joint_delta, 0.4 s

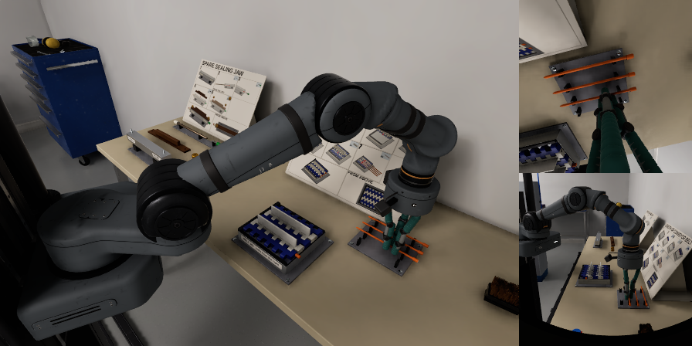R joints 26 -23 59 61 -20 71 -76, 683 -102 31, 0 0 -100, 79 -61 0, 9. Torso joints 778. Base. Camera 188 -461 589, 31 78 -55, 93 -38 -1

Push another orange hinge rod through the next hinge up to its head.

R561429435594512464521491 T499 B500500500
